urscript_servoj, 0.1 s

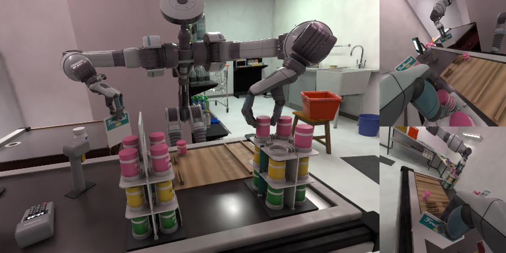R joints 109 112 -91 137 110 -46 -36, 402 -402 224, 5 7 -100, 64 76 8, 0, tips 21 48 153, 29 67 155, 6 67 154. L joints 116 30 -90 64 127 -83 -80, 825 107 254, -1 0 -100, 36 93 0, 36, tips 21 -29 153, 30 -86 154, 6 -85 154. Torso joints 455. Camera 1427 -241 469, -93 17 -31, 20 98 -7
servoj([1.8992, 1.9612, -1.5957, 2.3845, 1.9167, -0.8102, -0.6296]) # right
rq_move(255) # right
set_thumb([0.021, 0.048, 0.153]) # right
set_index([0.029, 0.067, 0.155]) # right
set_middle([0.006, 0.067, 0.154]) # right
servoj([2.0188, 0.5266, -1.5724, 1.1092, 2.2121, -1.4458, -1.3954]) # left
rq_move(178) # left
set_thumb([0.021, -0.029, 0.153]) # left
set_index([0.030, -0.086, 0.154]) # left
set_middle([0.006, -0.085, 0.154]) # left
set_torso([0.455])

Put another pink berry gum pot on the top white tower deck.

set_thumb([0.023, 0.064, 0.147]) # right
set_index([0.029, 0.057, 0.151]) # right
set_middle([0.006, 0.062, 0.152]) # right
servoj([2.0066, 0.5267, -1.5700, 1.1092, 2.2053, -1.4393, -1.4011]) # left
rq_move(209) # left
set_thumb([0.022, -0.034, 0.152]) # left
set_index([0.030, -0.083, 0.154]) # left
set_middle([0.006, -0.083, 0.154]) # left
